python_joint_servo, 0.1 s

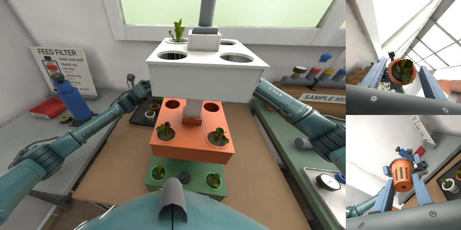R joints 65 40 -57 89 -41 47 -25, 532 -31 269, 10 99 -8, 77 -12 -63, 34. L joints 51 30 -55 82 9 45 -82, 548 22 277, 17 -81 56, -84 17 51, 62. Torso joints 262. Base. Head 0 42. Camera 113 0 466, 74 0 -67, 0 -100 0
right.servo_j([1.135, 0.694, -0.992, 1.555, -0.716, 0.826, -0.444])
right.gripper.move(0.034)
left.servo_j([0.888, 0.525, -0.968, 1.433, 0.158, 0.789, -1.432])
left.gripper.move(0.062)
torso.move(0.262)
base.move(0.000, 0.000, 0.000)
head.move(-0.002, 0.738)

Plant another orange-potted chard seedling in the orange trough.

right.servo_j([1.137, 0.694, -0.992, 1.555, -0.716, 0.826, -0.442])
right.gripper.move(0.031)
left.servo_j([0.890, 0.527, -0.970, 1.434, 0.161, 0.787, -1.433])
left.gripper.move(0.049)
torso.move(0.261)
head.move(-0.002, 0.737)
